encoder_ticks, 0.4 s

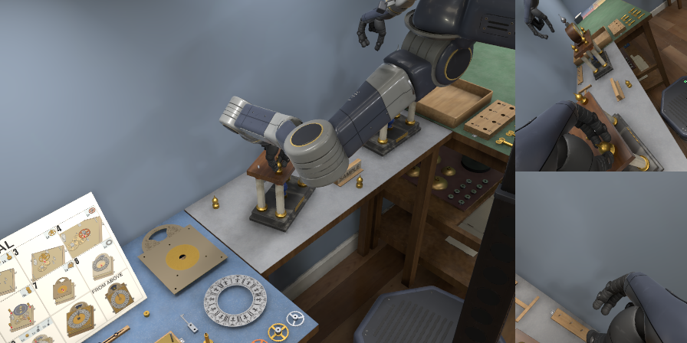R joints 75 85 -106 120 42 -62 70, 444 -281 1134, 0 -1 -100, 98 -18 1, 28, tips 15 25 125, 24 68 125, 6 68 125, -10 40 66, -21 39 59. L joints 68 71 -104 82 111 -67 -87, 422 258 1038, 1 0 -100, 4 100 0, 11, tips 16 -34 124, 24 -60 125, 6 -61 125, -10 -42 56, -22 -42 51. Torso joints 795. Base. Camera -210 1108 1889, 49 -60 -63, -80 -59 -7
2899,3013,843,3412,2523,1342,2842,28,15,25,125,24,68,125,6,68,125,-10,40,66,-21,39,59,2819,2858,863,2977,3315,1286,1059,11,16,-34,124,24,-60,125,6,-61,125,-10,-42,56,-22,-42,51,795,0,0,2048

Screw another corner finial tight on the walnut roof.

2901,3013,843,3414,2523,1342,2842,28,15,26,125,24,68,125,6,68,125,-10,40,66,-21,39,59,2597,2894,870,2801,3321,1009,630,0,13,-42,122,23,-58,124,7,-57,123,-10,-43,56,-22,-42,51,795,0,0,2048
